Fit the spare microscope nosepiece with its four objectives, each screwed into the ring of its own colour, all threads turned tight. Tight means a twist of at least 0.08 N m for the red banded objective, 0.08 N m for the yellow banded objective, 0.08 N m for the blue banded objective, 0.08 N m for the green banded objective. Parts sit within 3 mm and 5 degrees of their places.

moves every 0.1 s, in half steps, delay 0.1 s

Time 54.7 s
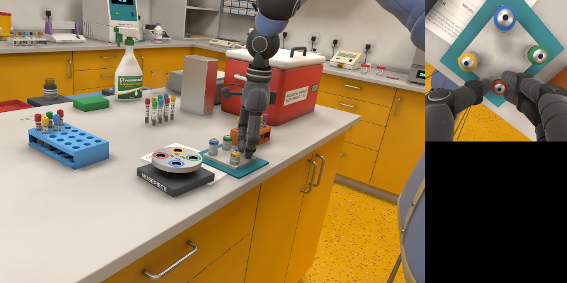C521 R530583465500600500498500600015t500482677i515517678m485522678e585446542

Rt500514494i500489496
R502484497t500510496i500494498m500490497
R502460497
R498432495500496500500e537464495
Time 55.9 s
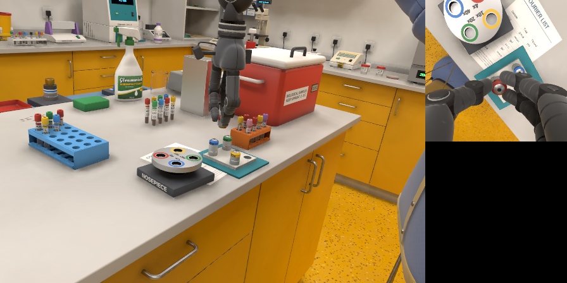C521 R509558451501600500472500596011t500484676i515514677m485521678e578430527

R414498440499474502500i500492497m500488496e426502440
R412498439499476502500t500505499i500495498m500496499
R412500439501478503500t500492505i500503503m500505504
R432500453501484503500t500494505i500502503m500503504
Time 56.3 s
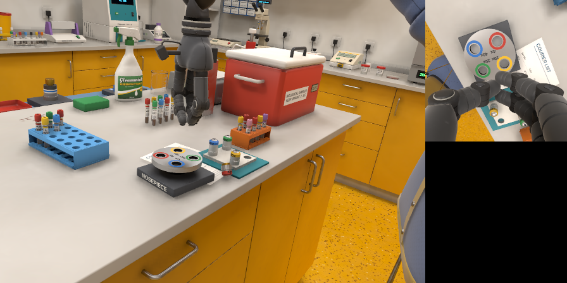C521 R490558438501600500454500589000t500495672i515507675m485509674e562429512

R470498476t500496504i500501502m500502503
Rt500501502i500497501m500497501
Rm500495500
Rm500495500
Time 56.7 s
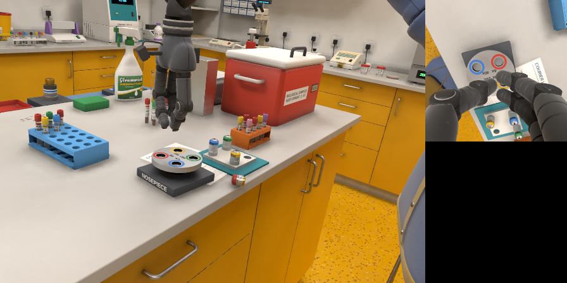C521 R483558434500600500450500586000t500491676i515508678m485511678e555429506

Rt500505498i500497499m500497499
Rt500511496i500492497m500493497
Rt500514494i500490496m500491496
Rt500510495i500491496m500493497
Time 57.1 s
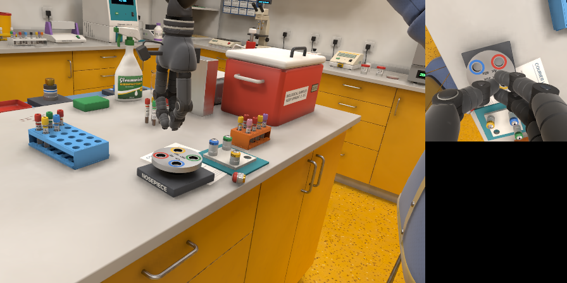C521 R483559434500600500450500586000t500494676i515506678m485507677e555429506

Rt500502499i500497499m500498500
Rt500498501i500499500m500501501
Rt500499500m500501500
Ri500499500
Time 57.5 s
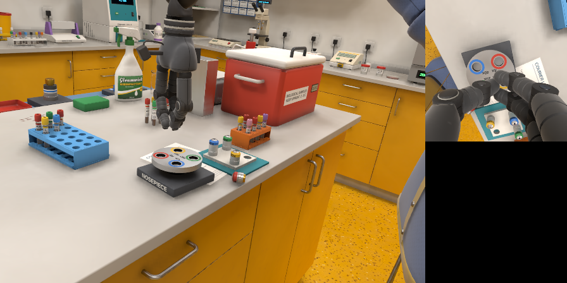C521 R483558434500600500450500586000t500493676i515506678m485507678e555429506

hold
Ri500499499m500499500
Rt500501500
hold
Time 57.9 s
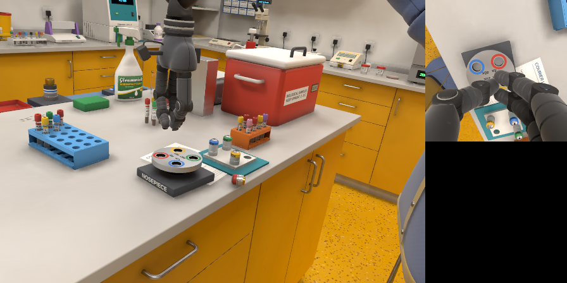C521 R483558434500600500450500586000t500493676i515506678m485507678e555429506

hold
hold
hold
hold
